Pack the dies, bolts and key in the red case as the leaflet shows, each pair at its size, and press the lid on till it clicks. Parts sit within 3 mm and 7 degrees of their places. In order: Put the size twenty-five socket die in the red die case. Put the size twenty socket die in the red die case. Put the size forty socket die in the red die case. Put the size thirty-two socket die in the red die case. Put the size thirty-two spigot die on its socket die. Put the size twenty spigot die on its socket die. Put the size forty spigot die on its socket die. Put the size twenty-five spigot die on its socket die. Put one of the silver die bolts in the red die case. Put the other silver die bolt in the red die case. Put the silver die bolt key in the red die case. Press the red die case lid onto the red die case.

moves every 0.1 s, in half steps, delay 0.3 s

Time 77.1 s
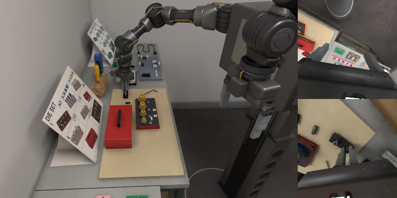C537 R470678518500600500420500561011e515572539 L561587345500600500532500405110e603496301

R569434455
R588450443e524472530 Le501500501
R595470438e516482521
R599490434e505494507
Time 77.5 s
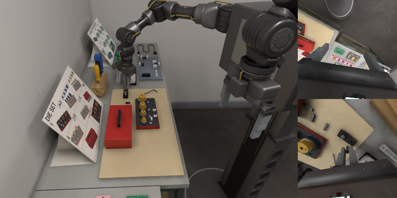C537 R478665513499600500420500561011e519565545 L561587345500600500532500405110e603496301

R602508434
R595528438
R584544444
R562552459
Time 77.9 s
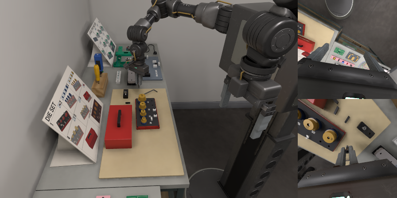C537 R496662501499600500420499561011e521563548 L561587345500600500532500405110e603496301

R541552473
R521542486
R510530493
hold
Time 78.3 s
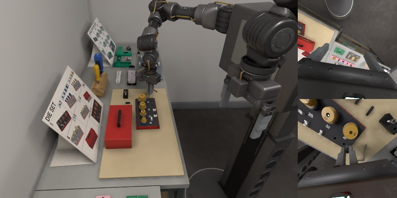C537 R509671492500600500420500560011e518570543 L561587345500600500532500405110e603496301

hold
R500500500
hold
hold
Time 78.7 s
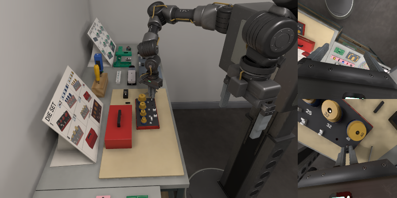C537 R510675491500600500420500561011e517572542 L561587345500600500532500405110e603496301

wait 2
R500502500
R501506499501500501500
R501510499
R501512501
R501516501
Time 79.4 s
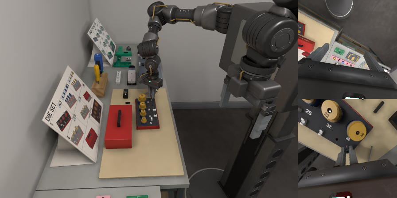C537 R510676491500600500420500561011e517572542 L561587345500600500532500405110e603496301

R500518500
R500516500
R500512500
hold
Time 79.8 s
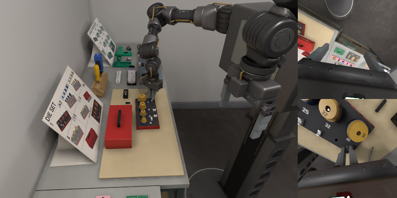C537 R511679491500600501420499561011e517574541 L561587345500600500532500405110e603496301

R500502500
R500502500
hold
hold
R500502500500500500510
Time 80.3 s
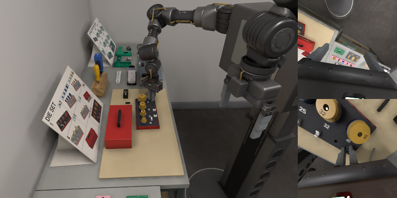C537 R511680491499600501420499560011e517575541 L561587345500600500532500405110e603496301

hold
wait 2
R500490500
R500476500
R494458503e500470503
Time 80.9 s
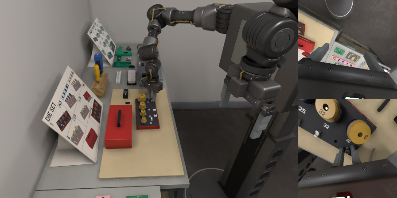C537 R511680491499600501420499560021e517575541 L561587345500600500532500405110e603496301

R486440506
R460436514
R429448530
R403470541500500497507
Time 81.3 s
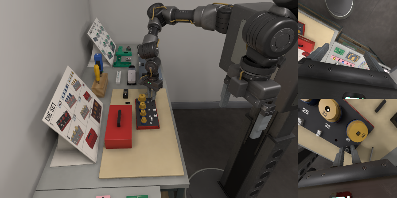C537 R510675492499600501420499560021e517570542 L561587345500600500532500405110e603496301

R390488545
R390504545500500500500
R393514545
R408522538
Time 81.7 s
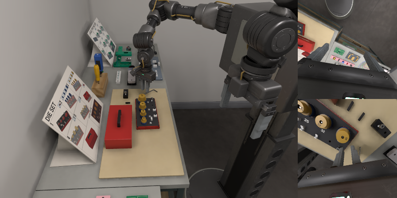C537 R495666498500600500420500560021e518565544 L561587345500600500532500405110e603496301

R426528530
R451530520
R472528512
R489518506
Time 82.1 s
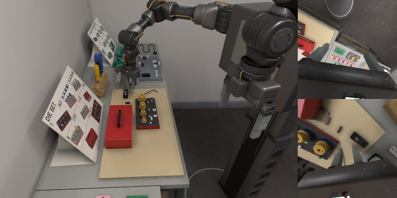C537 R476669505500600500420500561028e514567539 L561587345500600500532500405110e603496301

hold
R500502500
hold
hold
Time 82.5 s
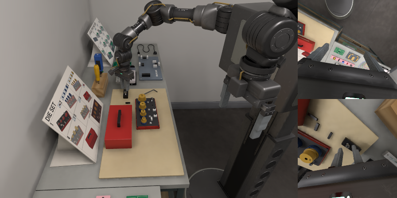C537 R471673508500600500420500561028e513570536 L561587345500600500532500405110e603496301

hold
hold
hold
R500512500
R500526500
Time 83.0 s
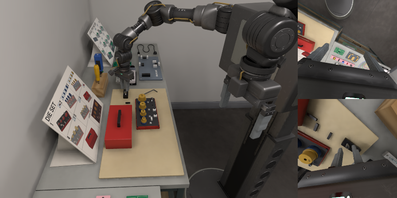C537 R470674508500600500420500561028e513570536 L561587345500600500532500405110e603496301

R500534500
R499532501
R500524500
R500514500
hold
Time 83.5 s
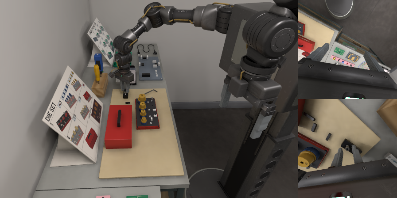C537 R470679508500600500420500560028e512573534 L561587345500600500532500405110e603496301

hold
hold
R500500500500500500471
hold
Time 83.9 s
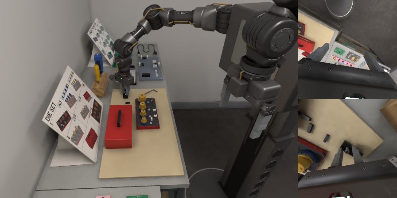C537 R470681508500600500420500561028e512574534 L561587345500600500532500405110e603496301

hold
hold
hold
hold
R500492500e500486500
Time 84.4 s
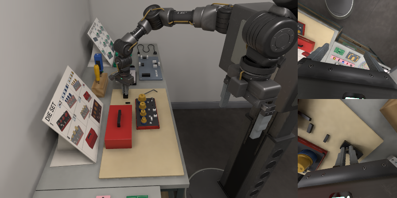C537 R470681508500600500420500561012e512574534 L561587345500600500532500405110e603496301

R500478500
R503460497
R511446494
R528436482
R550434470
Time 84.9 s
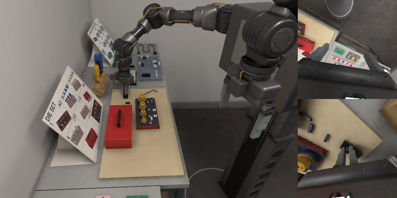C537 R470679508500600500420500560011e512571535 L561587345500600500532500405110e603496301

R569444455
R579456447499500499500
R586468443
R588478443
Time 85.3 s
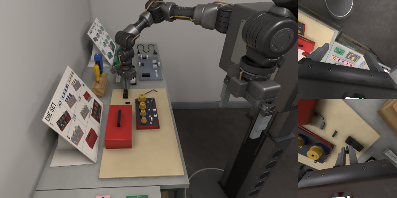C537 R477667504499600500420499561011e515565540 L561587345500600500532500405110e603496301

R590488441
R590496441e485500481
R583516446
R572542452
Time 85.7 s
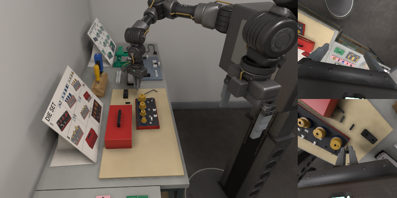C537 R493661493499600500420500561011e516564541 L561587345500600500532500405110e603496301

R552560467
R532564480
R514552491
R506536497
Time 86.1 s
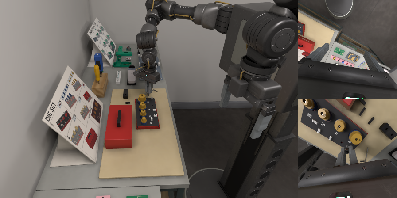C537 R509665483500600500420500561011e512568535 L561587345500600500532500405110e603496302

R503520500
hold
hold
hold
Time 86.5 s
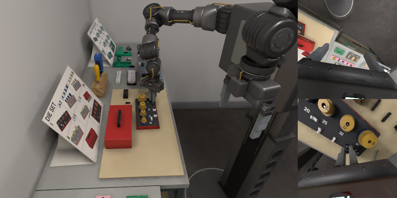C537 R512675481500600500420500561011e511574533 L561587345500600500532500405110e603496301

hold
hold
hold
hold
R499502499503500500500
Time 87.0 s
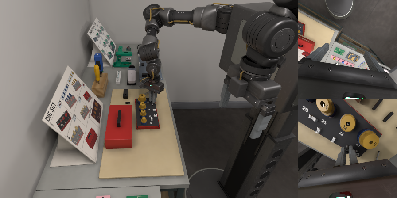C537 R512675481500600500420500561011e512574533 L561587345500600500532500405110e603496301

R497506497504500501500
R499510499
R500514500
R500516500
R500516500
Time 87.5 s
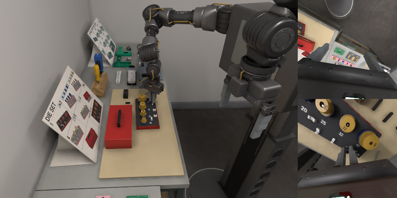C537 R511676481499600502420499561011e511574531 L561587345500600500532500405110e603496302

R500516500
R501514499
hold
hold
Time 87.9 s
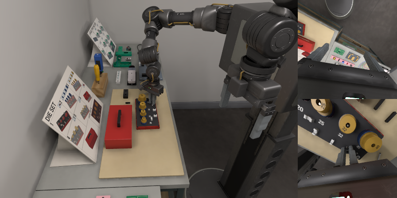C537 R511679481500600502420499560011e511577531 L561587345500600500532500405110e603496301

R500502500500500500510
hold
hold
hold
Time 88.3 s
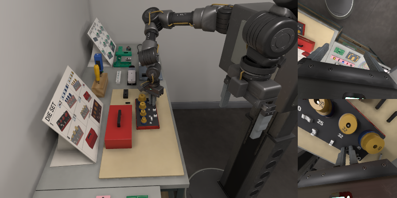C537 R511680481499600502420498560011e511577531 L561587345500600500532500405110e603496301

R500496500
R500484500
R500470503
R498454514500504500500e507464522
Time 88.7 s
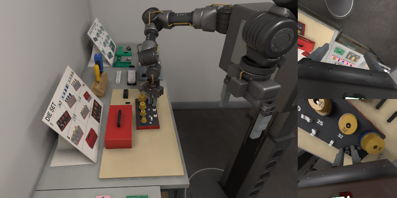C537 R511680481500600502420499560021e511577531 L561587345500600500532500405110e603496301

R496444534500506500500e517454538
R493448564500510500500
R489460591499512499500
R489482609499514499500
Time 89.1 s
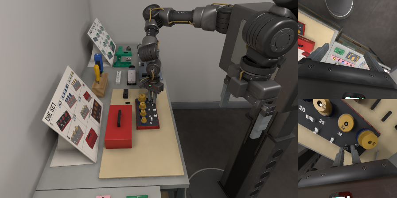C537 R511672484499600502422498562021e512571535 L561587345500600500532500405110e603496301

R485498614497514500503
R484518608500512500500
R487532597500512500500
R490542575500510500500
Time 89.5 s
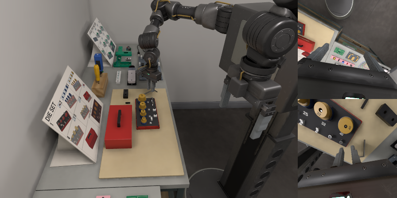C537 R508668503500600500427500569021e526567552 L561587345500600500532500405110e603496301

R492544553500508500500
R497536527500506500500
R499526513
R500514503
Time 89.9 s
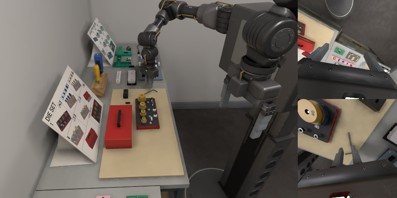C537 R506675518500600500432500573024e534569559 L561587345500600500532500405110e603496301

hold
hold
hold
hold
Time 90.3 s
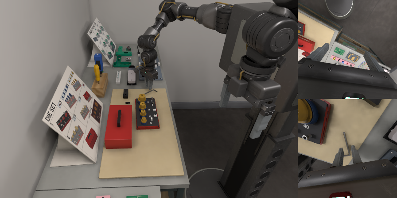C537 R506679520500600500433500575024e534571559 L561587345500600500532500405110e603496301

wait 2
R500514500
R500528500e487508488
R501538501e485510486
R500536500
R500528500
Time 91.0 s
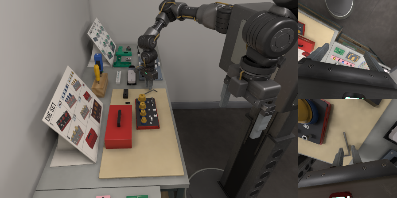C537 R506680520500600500433500575024e533572558 L561587345500600500532500405110e603496301

R499516499499500501475
hold
hold
hold
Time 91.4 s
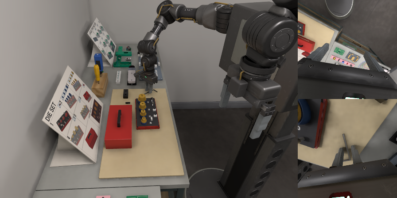C537 R506687520500600500433500575024e531574556 L561587345500600500532500405110e603496301

hold
R500500500
R500498500
R500488500500504500500
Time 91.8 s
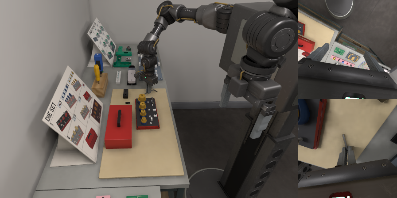C537 R506687520500600500433500575005e531574556 L561587345500600500532500405110e603496301

R501474499500510500500
R502460491500524500500
R504454484501538499500
R504450469501554499500
R507450454501564499500
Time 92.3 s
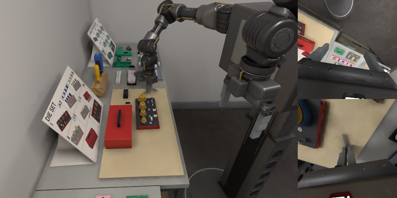C537 R506683520500600499439500579005e532572558 L561587345500600500532500405110e603496301

R508454442500568500500
R509460435500570500500e468490473
R510468430500568500500e460490466
R511472429500568500500e457494461
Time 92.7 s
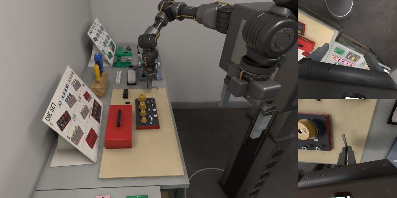C537 R507673512500600500475500597005e531570557 L561587345500600500532500405110e603496301

R511478426499568499500e456498454
R511484426499570499500e453498448
R511488423500570497500e450504440
R511492426501570499500e451508435
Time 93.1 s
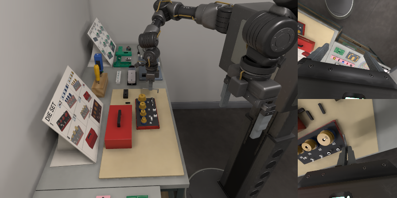C537 R509667498499600500521500598005e523568549 L561587345500600500532500405110e603496301

R511496423500570500500e452506434
R513502425500568500500
R513510425499568499500
R510516427499568499500
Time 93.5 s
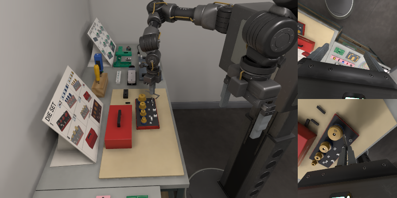C537 R511666483500600500563500578005e513569537 L561587345500600500532500405110e603496302

R509524432500566500500
R509530440500564500500
R508534456500554500500
R505534472500542500500
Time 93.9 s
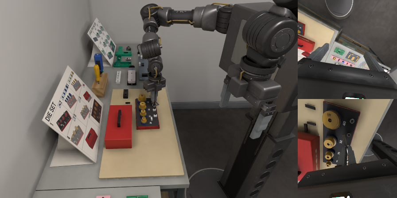C537 R513669469500600500591500542005e506573523 L561587345500600500532500405110e603496302

R502526486499530501500
R500518494499520501500
R501508499
hold
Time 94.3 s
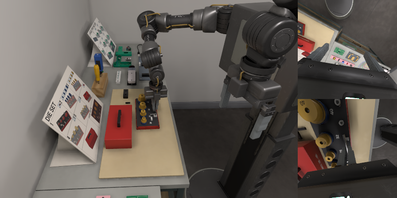C537 R514675462500600500599500512005e504579516 L561587345500600500532500405110e603496301

hold
R500500500
hold
hold
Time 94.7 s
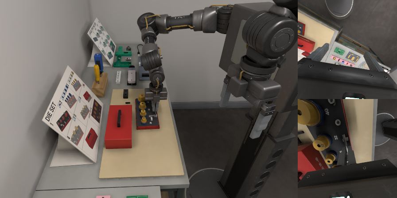C537 R515676462500600500600500508005e504580516 L561587345500600500532500405110e603496301

hold
R500502500
R501506499
R501508499
R500510500e498500493
R500512500
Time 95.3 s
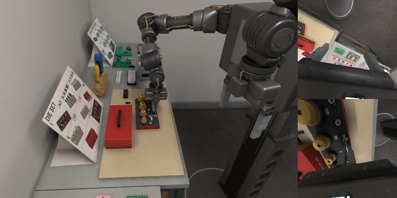C537 R515676462500600500600500509005e504581516 L561587345500600500532500405110e603496301

R500512500
R500512500
R500510500
hold
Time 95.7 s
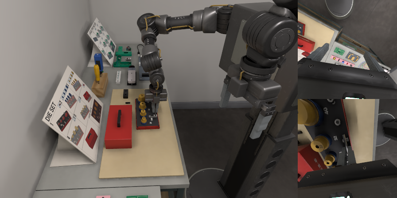C537 R515679462500600500600500509005e504581515 L561587345500600500532500405110e603496301

R500502500
hold
hold
R500502500500500500510
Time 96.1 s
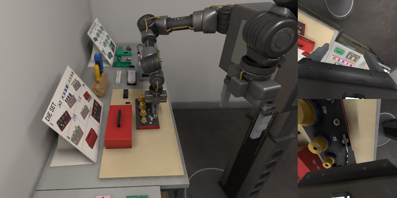C537 R515680462500600500600500508005e504582515 L561587345500600500532500405110e603496301

hold
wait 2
R501492501
R501480501
R494462497
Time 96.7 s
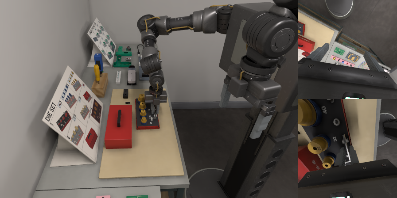C537 R515680462500600500600500509015e504582514 L561587345500600500532500405110e603496301

R485444489
R465436479
R445438465500502500500
R425446455501502499520
